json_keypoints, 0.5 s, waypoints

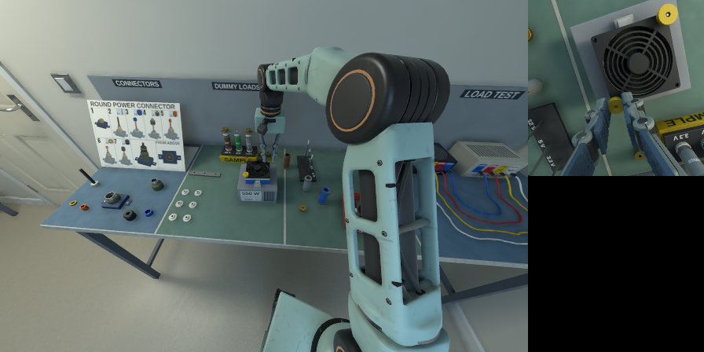R 488 352 150, -1 1 -100, -33 94 1, 18. Camera -6 166 591, 64 27 -72, 38 -92 0
{"arm": {"points": [489.2, 350.7, 270.4, 494.6, 333.5, 150.2, 482.0, 369.8, 150.6]}}

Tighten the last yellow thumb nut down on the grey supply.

{"arm": {"points": [488.4, 350.8, 271.1, 478.0, 339.9, 151.0, 499.0, 362.5, 151.1]}}
